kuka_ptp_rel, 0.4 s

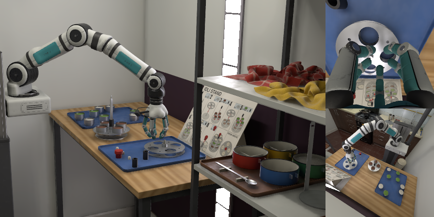R joints 41 51 72 3 56 -84, 567 -423 80, 3 4 -100, 76 65 5, 38, tips 0 -27 147, 26 -9 147, 16 22 146, -16 22 146, -26 -8 147. Torso joints 724. Base. Camera -348 -2233 707, 45 86 -24, 89 -46 2

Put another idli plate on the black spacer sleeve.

PTP_REL {A1 -0.58, A2 6.64, A3 -11.85, A4 -2.44, A5 5.37, A6 2.76}
